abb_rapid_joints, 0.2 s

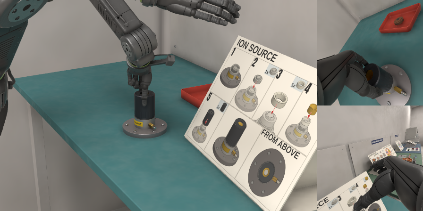R joints -6 131 31 127 62 -71 149, 514 -286 387, 80 16 -58, 36 -90 24, 81, tips 13 -10 103, 18 89 104, 3 90 105, -11 90 102, -24 88 86. L joints 126 -1 -135 95 107 -80 144, 501 63 95, -1 0 -100, -37 -93 0, 36, tips 12 -6 105, 12 -72 105, 5 -37 62, -8 -34 56, -17 -33 50. Torso joints 664. Base. Camera 47 -1139 575, 35 86 -37, 92 -38 0
T_ROB_R: MoveAbsJ [-5.9,131.5,31.1,126.8,62.3,-70.9,148.6], vmax, fine, tool0;
T_ROB_R: g_MoveTo 80.6;
T_ROB_R: Set_thumb [12.5,-10.4,103.3];
T_ROB_R: Set_index [17.8,89.0,104.3];
T_ROB_R: Set_middle [3.3,89.6,105.3];
T_ROB_R: Set_ring [-10.6,89.9,102.2];
T_ROB_R: Set_little [-23.6,87.9,85.8];
T_ROB_L: MoveAbsJ [126.2,-0.8,-134.8,94.9,107.2,-80.0,143.9], vmax, fine, tool0;
T_ROB_L: g_MoveTo 36.2;
T_ROB_L: Set_thumb [12.4,-5.8,104.8];
T_ROB_L: Set_index [12.3,-72.4,105.4];
T_ROB_L: Set_middle [5.4,-36.8,62.1];
T_ROB_L: Set_ring [-8.0,-33.6,55.6];
T_ROB_L: Set_little [-17.5,-32.9,49.6];
Set_torso [663.8];
Set_base [0.0,0.0,0.0];

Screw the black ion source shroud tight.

T_ROB_L: g_MoveTo 18.3;
T_ROB_L: Set_thumb [13.4,-24.4,103.3];
T_ROB_L: Set_index [14.2,-52.9,103.4];
T_ROB_L: Set_middle [5.4,-36.8,59.1];
T_ROB_L: Set_ring [-8.0,-33.6,52.6];
T_ROB_L: Set_little [-17.4,-32.9,47.6];
Set_base [0.1,-0.1,0.0];
